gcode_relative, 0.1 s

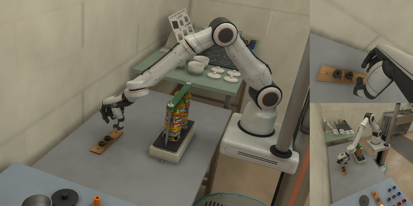R 699 211 826, 3 -4 -100, 91 -41 5, 21, tips 24 37 155, 24 96 157, 9 62 105, -14 57 94, -30 55 85. Base. Camera 60 1488 1688, 29 -84 -45, -93 -37 9

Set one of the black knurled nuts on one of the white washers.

G91 G1 X2.7 Y3.3 Z-13.2 A-0.1 B-0.3 C0.9 S20.8
